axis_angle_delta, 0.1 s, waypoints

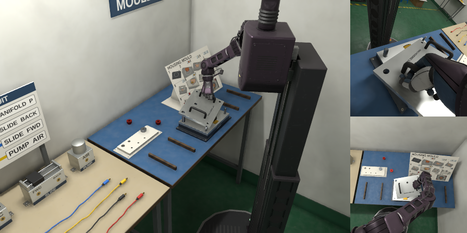R 213 -484 100, -18 -18 -97, 8 98 -20, 0, tips 26 37 99, 19 33 80, 5 32 56, -7 28 48, -14 20 54. Base. Camera 242 1108 1070, 10 -82 -57, -99 -11 0

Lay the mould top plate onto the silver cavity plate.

position: 0.4 -0.5 -1.1; rotation: 0.25 -0.95 0.18 4.1; thumb: -0.7 0.6 -0.1; index: 0.1 -0.3 -0.3; middle: 0.0 0.1 -0.3; ring: 0.0 0.0 -0.1; little: 0.1 0.0 -0.1
base: 0.0 0.0 0.0
